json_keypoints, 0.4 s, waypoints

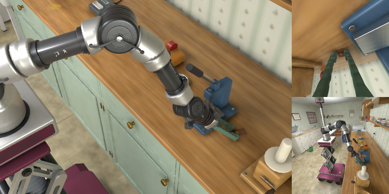R 670 -416 18, 61 -29 -74, 43 90 0, 26. Camera -10 -835 1062, 39 54 -75, 79 -61 -3
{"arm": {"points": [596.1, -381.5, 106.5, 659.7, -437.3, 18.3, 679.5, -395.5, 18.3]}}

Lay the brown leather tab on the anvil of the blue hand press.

{"arm": {"points": [593.6, -379.4, 126.5, 662.5, -422.7, 37.7, 671.1, -404.6, 37.9]}}
